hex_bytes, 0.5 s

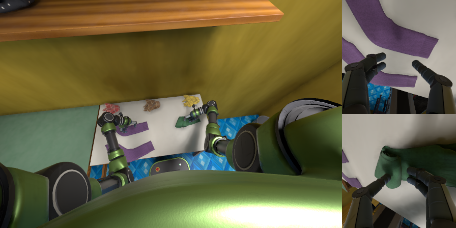R 142 900 400, -48 87 -11, 85 49 18, 34, tips 0 -26 146, 12 25 147, -12 25 147. L -315 833 302, 0 100 0, 89 0 45, 56, tips 0 37 145, 12 -36 146, -12 -36 146. Base. Head -11 63. Camera 945, 0 89 45, 100 0 0

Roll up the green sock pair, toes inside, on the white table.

8008617A33CA806802BD88008008008007F17FE8007EF7FD8008008008008008008D8800800800800800800800800800800800800800800
